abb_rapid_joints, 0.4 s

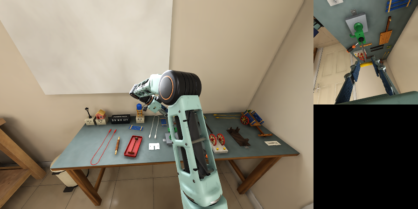R joints 1 36 21 85 -56 92 -50, 544 -84 242, -9 -76 -64, 99 -12 1, 43. Torso joints 307. Base. Camera 9 119 667, 84 -16 -51, -18 -98 0
MoveAbsJ [0.9,35.7,21.3,84.6,-55.5,92.0,-49.9], vmax, fine, tool0;
g_MoveTo 42.6;
Set_torso [306.6];
Set_base [0.0,0.0,0.0];

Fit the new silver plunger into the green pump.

MoveAbsJ [0.4,37.3,20.7,85.7,-56.1,90.6,-47.8], vmax, fine, tool0;
g_MoveTo 33.5;
Set_base [0.0,-0.2,0.0];
